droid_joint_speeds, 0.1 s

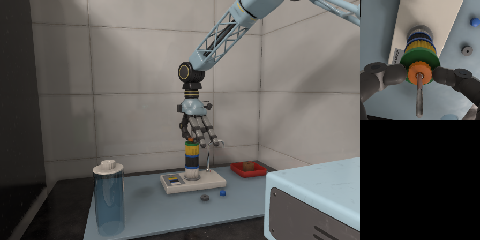R joints 16 51 29 81 -28 55 -168, 843 27 200, 0 0 -100, -99 -14 0, 32, tips 0 -29 158, 30 122 159, 0 26 160, -30 125 157. Torso joints 605. Camera -33 414 415, 93 -35 -13, -36 -93 -1

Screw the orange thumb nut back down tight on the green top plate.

[0.09, 0.04, 0.17, 0.00, -0.17, 0.06, 0.23, 0.84, 0.000, 0.009, 0.000, 0.000, 0.000, 0.000, 0.000, -0.022, 0.000, 0.000, 0.000, 0.000, 0.000]
